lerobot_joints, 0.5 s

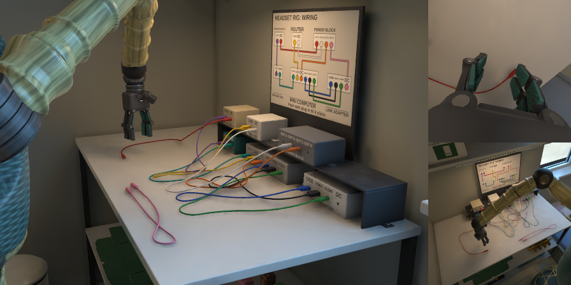R joints 125 -14 44 81 -37 -55 152, 712 266 86, 1 -2 -100, -100 2 -1, 60. Torso joints 562. Camera -192 -1020 464, 68 69 -26, 71 -71 -1
{"j1.pos": 125.2, "j2.pos": -13.9, "j3.pos": 44.1, "j4.pos": 81.1, "j5.pos": -36.6, "j6.pos": -54.9, "j7.pos": 152.5, "grip.pos": 53, "t1.pos": 561.8}

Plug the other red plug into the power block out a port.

{"j1.pos": 125.7, "j2.pos": -18.9, "j3.pos": 43.9, "j4.pos": 81.6, "j5.pos": -34.5, "j6.pos": -51.9, "j7.pos": 169.5, "grip.pos": 53, "t1.pos": 561.8}
